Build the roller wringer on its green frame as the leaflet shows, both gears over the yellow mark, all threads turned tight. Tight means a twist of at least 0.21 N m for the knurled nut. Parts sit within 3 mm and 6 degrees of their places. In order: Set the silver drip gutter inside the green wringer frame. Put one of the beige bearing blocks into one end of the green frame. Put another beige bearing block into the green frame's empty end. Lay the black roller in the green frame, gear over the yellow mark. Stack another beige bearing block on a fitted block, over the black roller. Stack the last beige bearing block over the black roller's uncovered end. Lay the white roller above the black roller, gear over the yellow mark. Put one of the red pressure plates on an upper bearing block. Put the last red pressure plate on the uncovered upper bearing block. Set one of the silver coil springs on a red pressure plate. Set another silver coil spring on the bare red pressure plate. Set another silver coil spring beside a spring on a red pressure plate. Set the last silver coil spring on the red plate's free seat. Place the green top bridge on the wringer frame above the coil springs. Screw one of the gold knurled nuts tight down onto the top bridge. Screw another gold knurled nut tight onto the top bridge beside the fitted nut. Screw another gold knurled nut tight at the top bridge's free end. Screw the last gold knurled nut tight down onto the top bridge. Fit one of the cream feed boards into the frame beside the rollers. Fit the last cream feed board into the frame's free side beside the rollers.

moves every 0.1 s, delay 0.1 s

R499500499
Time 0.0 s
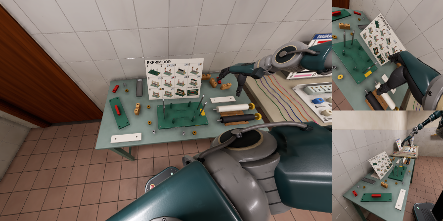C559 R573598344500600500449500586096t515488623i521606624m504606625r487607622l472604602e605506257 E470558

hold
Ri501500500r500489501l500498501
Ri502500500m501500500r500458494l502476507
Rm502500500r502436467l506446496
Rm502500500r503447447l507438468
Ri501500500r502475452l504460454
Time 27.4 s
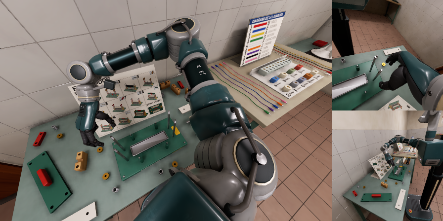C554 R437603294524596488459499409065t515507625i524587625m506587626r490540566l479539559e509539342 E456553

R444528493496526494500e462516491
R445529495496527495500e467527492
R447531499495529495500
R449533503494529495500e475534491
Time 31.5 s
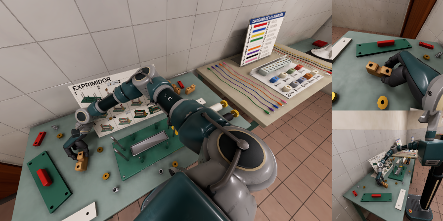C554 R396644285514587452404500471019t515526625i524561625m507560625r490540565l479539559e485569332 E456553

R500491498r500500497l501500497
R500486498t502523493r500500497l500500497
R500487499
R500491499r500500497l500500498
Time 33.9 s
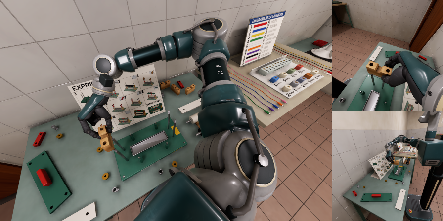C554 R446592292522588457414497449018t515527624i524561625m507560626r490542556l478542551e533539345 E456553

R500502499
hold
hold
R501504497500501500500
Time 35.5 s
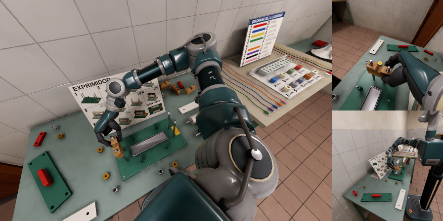C554 R446617292522588458414497449018t515527624i524561625m507560626r490542556l478542551e529551346 E456553

R500535498
R501534498
R501531499
R500524499
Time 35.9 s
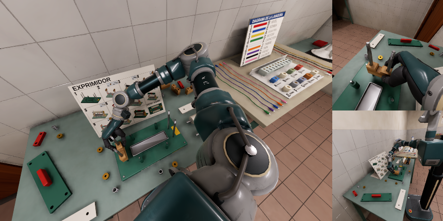C554 R447632292522588458414497449018t515527624i524561625m507560626r490542556l478542551e527559346 E456553

R500518499
R500512499
R500507499e497501500
R500503498e497499500
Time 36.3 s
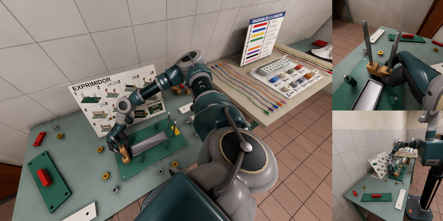C554 R446639292522588458414497449018t515527624i524561625m507560626r490542556l478542551e526562346 E456553

hold
hold
R500500499t501512497i499495498m499494498
R500498500t500499500i500499500m500499500
R498491504i500501500m500501500
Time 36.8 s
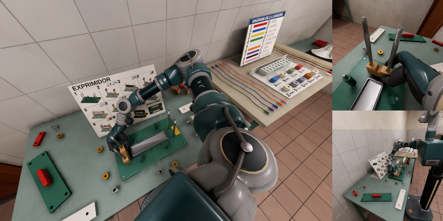C554 R446639292522588458414497449020t516526625i524561625m506560626r490542556l478542551e525562346 E456553

R496481509t500498500i500502500m500501500
R495469519500502499500t500498500i500502500m500502500
R496461529500504499500i500502500m500502499
R501458540500506500500t500493500i500509500m500511499r500500503l500499503
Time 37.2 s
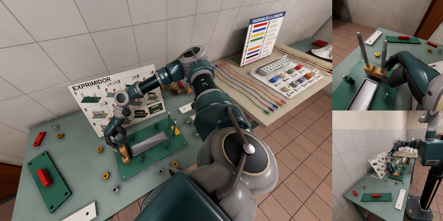C554 R445625303521588457412497453025t515523625i524564626m506563626r490542556l478542551e529557346 E456553

R508461548500509500500t500495500r500499504e528482498
R518467552500512500500t500498500i499507500r500498507l501498506e535483496
R527474551500515499500l501499503e543490494
R538484548500518499500r500500504e552497489
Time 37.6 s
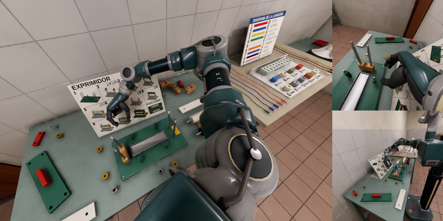C554 R453613325512588454404498471038t515520625i524572626m506573626r490540563l478540556e545551344 E456553

R547493544500520499500r500500502l500500502e556500484
R551499541499520499500m500499500r500500502
R552499540500520500500r500500502
R552501539500521499500l501500502
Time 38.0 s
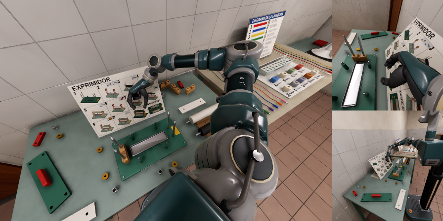C554 R472611342499587451400498498037t515520625i524572626m506573626r490541565l478540558e569552336 E456553

R552501539500521499500r500500501
R552501540500521499500
R552501540500521499500
R551502541500521500500
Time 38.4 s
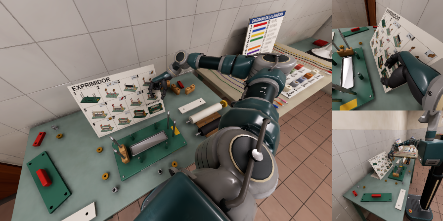C554 R496612363482587454406499534037t515520625i524572626m506573626r490541566l479539559e585556324 E456553

R548504542500520500500
R544508546500520500500
R539513549499520499500
R533517551500519499500
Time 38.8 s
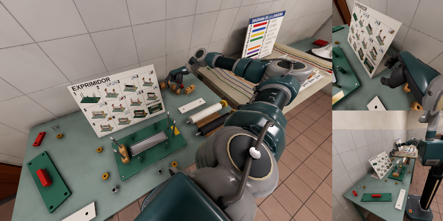C554 R514616384469586460420499560037t515520625i524572626m506573626r490541566l479539559e589556321 E456553

R527520552500517499500
R522520551500516500500
R518519546501514500500
R512518536501512499500
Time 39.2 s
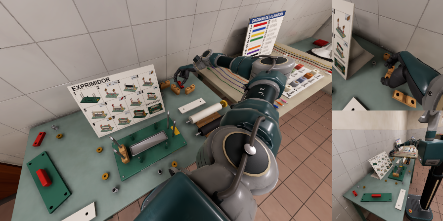C554 R523624404462586467434500575037t515520625i524572626m506573626r490541566l479539559e580557328 E456553

R507517526501509499500
R501514512501505500500
R497510502
R497505498
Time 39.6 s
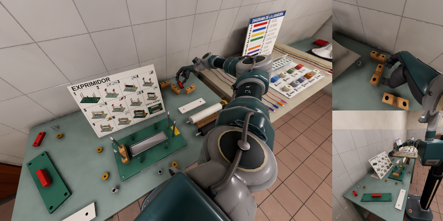C554 R524631411459586471441499581037t515520625i524572626m506573626r490541566l479539559e574560332 E456553

hold
hold
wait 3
R499498496
R499497496
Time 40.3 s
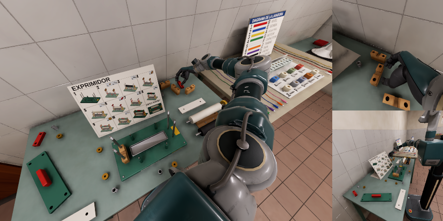C554 R524631411459587471441499581037t515520625i524572626m506573626r490541566l479539559e574560332 E456553

hold
hold
hold
R496508496500501500500t500496500i500505500m500505500
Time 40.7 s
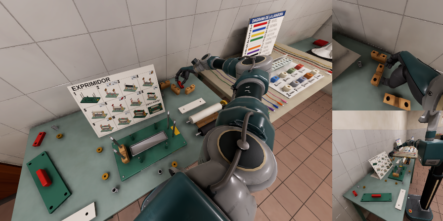C554 R524631411459587471441499581037t515520625i524572626m506573626r490541566l479539559e574559332 E456553

R492516493t500490500i500511500m500511500e496510502
R490520491t500485500i500516500m500516500e496512502
R490519491t500482500i500518500m500518500e496513502
R490516493500500500500t500481500i500517500m500518500
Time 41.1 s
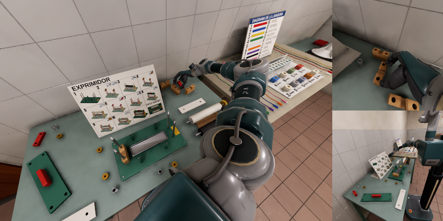C554 R520638409458586472442499581067t515506625i524589626m506588626r490541566l479539559e574563332 E456553

R493517492t500483498i499515499m500515499
R494514493t500490499i498506500m500510499
R497509495t500496499m500507499
R499501497m500502500
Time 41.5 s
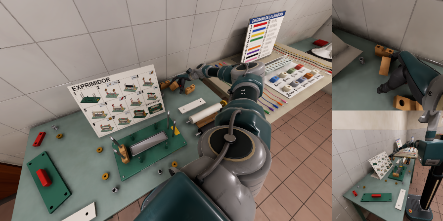C554 R518644407459586471442499581096t515490624i524606624m506603625r490541566l479539559e573565332 E456553

Rt500501500i499498500
Ri500498501m500499500
Ri500498501m500499500
Ri500498501
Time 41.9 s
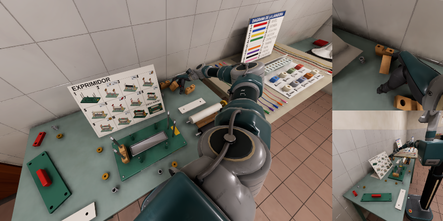C554 R518644407459586471442500581096t515491624i523605625m506604625r490541566l479539559e573565332 E456553

Ri500498501
hold
Rt500506501i500501500m500496500
R499500498t500507500m500494500e499507499
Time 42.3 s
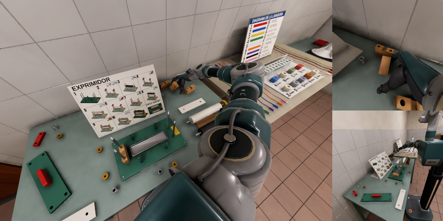C554 R518644407459586471442500581093t515494624i523603625m506601625r490541566l479539559e573565332 E456553

Rt500507500
Rt500505500m500494500
Rt500506500m500495500
Rt500506500m500495500
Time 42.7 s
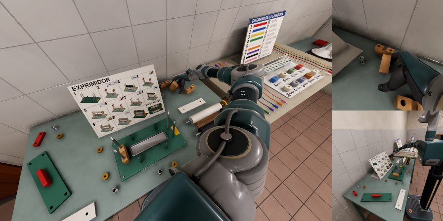C554 R517644407459586471442500581084t515500624i523604625m506595625r490541566l479539559e573566332 E456553

Rt500506500m500495500
Rt500506500m500495500
Rt500506500m500495500
Rt500506500m500495500
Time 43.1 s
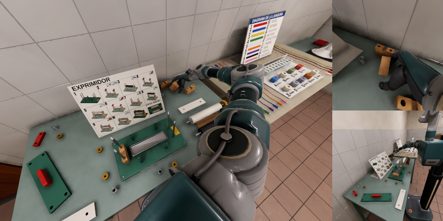C554 R517644407459586471442500581074t515508624i523604625m506589625r490541566l479539559e573566332 E456553

Rt500505500m500495500
R500498498t500504500m500495500
R500496498t500503500m500495500
R500490498t500503500m500495500
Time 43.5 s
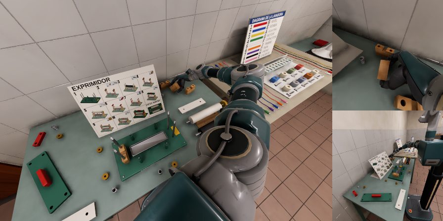C554 R518643407459586471442500581065t515513624i523604625m506583625r490541566l479539559e574566332 E456553

R500485498t500503500m501495500e504500498
R500486499m501495500
R500492498t500502500m500495500
R499495499t500502500m500495500
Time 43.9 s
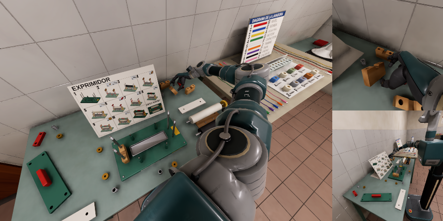C554 R518639407459586471442500581060t515516624i523604625m507577625r490541566l479539559e576565331 E456553

Rt500502500m500495500
Rt500502500m500495500
Rt500502500m500495500
Rt500502500m500495500
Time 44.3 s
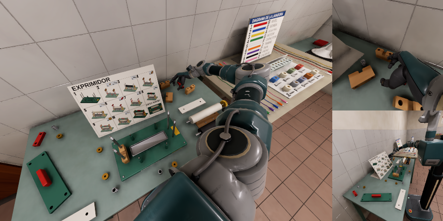C554 R518639407459586471442500581055t515518624i523604625m506571625r490541566l479539559e576565330 E456553

Rt500502500m500495500
Rt500502500m500495500
Rt500502500m500495500
Rt500502500m500495500
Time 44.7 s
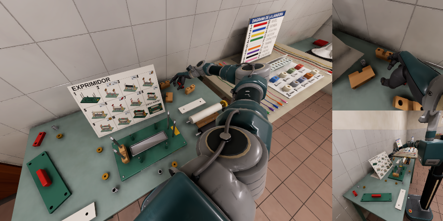C554 R518639407459586471442500581049t515520624i523604625m506565625r490541566l479539559e576565330 E456553

Rt500502500m500495500
Rt500502500m500495500
Rt500502500m500495500
Rt500502500m500495500
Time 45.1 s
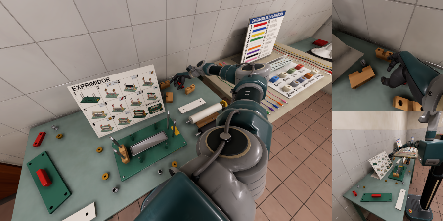C554 R518639407459586471442500581044t515522624i523604625m506558625r490541566l479539559e576565330 E456553

Rt500502500m500495500
R501498499t500492500i501489502m500507501
R505493502t500486500i501483501m500526500
R509488505t500481500i500491500m500533500
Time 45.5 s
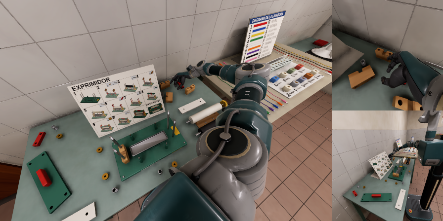C554 R518638408459586471442500581047t515517624i524594627m507564626r490541566l479539559e576565330 E456553

R511485506t500480500i500502499m500526500
R512485506t500481500i500512499m500525499
R509487505t500483498i500511499m500520499
R505491503
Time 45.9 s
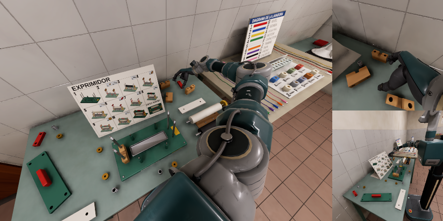C554 R523632411459587471442500581092t515493624i524601625m507599626r490541566l479539559e576564331 E456553

R502496500i500505499
hold
R500499498t500499500
hold
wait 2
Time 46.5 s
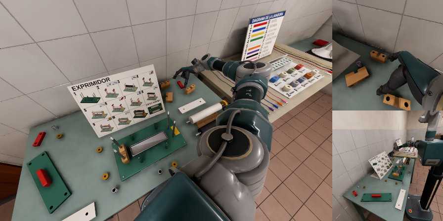C554 R524631411459586471442500581096t515488623i524606624m507606625r490541566l479539559e576564331 E456553

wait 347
R503495505500505500500t500508501i500494501m500496500
R506492511500510500500t500514501i500489501m500491500
R508491513500511500500t500516501i500486500m500487500
R507491511500509500500t500514500i500488500m500487500
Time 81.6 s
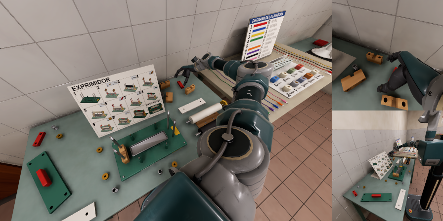C554 R526629416456586475451500587081t515500624i524595625m507598625r490541566l479539559e576563331 E456553

R504493508500507500500t500513500i500488500m500487500
R502496504501505500500t500507500i500494500m500488500
R501498500t500506500i500495500m500495500
Ri500496500m500495500
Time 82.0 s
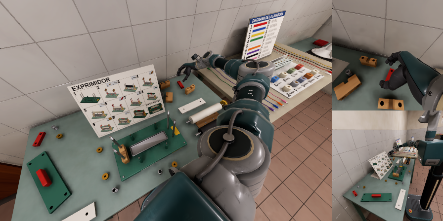C554 R527628419454586479458499591057t515511624i524584625m506583625r490541566l479539559e577563330 E456553

Rt500504500i500498500m500499500
Rt500511500i499495500m500495500r500500498l500500499
Rt500501500i500499500m500499500r500499500l500500501 B499500501
Rt500497500i500499500m500499500r500500501 B493495510
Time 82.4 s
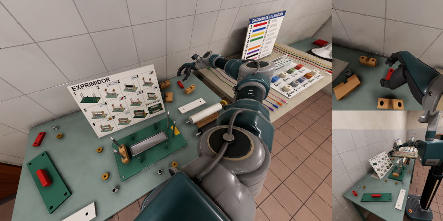C554 R527628419454586479458499591046t515519624i523580625m506580625r490540565l479539559e577563330 E456553

Rt500494500r500500501 B483485526
B473473544
B465466556
B462463560
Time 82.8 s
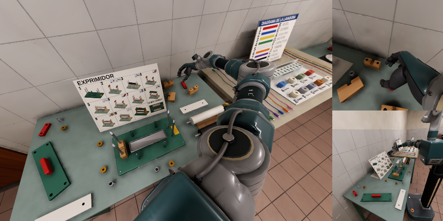C554 R528628419454586479458499591052t515513624i524580625m506580625r490540566l479539560e577563330 E456553

B465465557
B472472547
B482482532
B493493513
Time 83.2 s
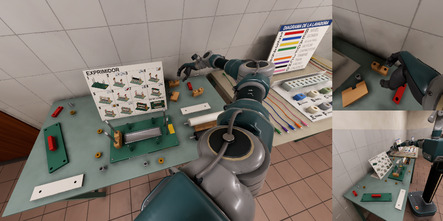C554 R526628419454586479458499591052t515513624i524580625m506580625r490540566l479539560e575563330 E456553

hold
hold
R503499507500505500500 B499499502
R509501515500510500500
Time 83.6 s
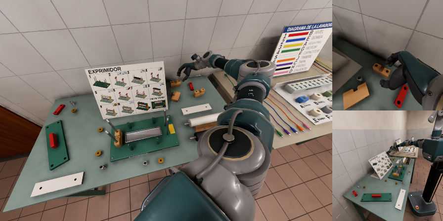C554 R528627420454587481460499592052t515513624i524580625m506580625r490540566l479539560e577563331 E456553

R509504516500511500500
R505506513500510500500
R498506506500506500500
R497505501
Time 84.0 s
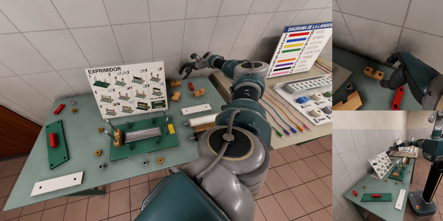C554 R529631427451586486473500596052t515513624i524580625m506580625r490540566l479539560e573565332 E456553

R499503498
hold
hold
R499498498
hold
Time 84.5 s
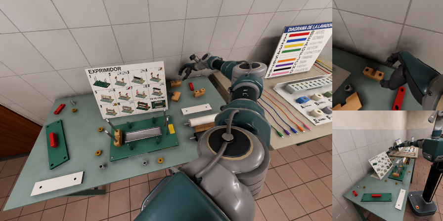C554 R529631427451586487473500596052t515513624i524580625m506580625r490540566l479539560e573565332 E456553

hold
R499498498
hold
R499498498
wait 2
R496511495500501499500t500503500i500497500m500498500
R492523492500502499500t500505500i500495500m500495500
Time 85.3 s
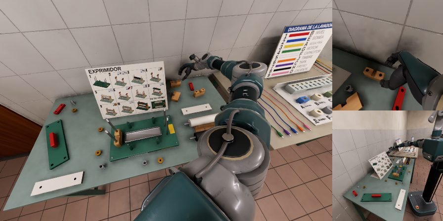C554 R528633426452587487474500596051t515513624i524580625m506580625r490540566l479539560e573565332 E456553

R490526492t500505500
R491521493501501500500t500505500i500495500m500495500
R492515495t500504500i500495500m500495500
R494510496t500504500i500495500
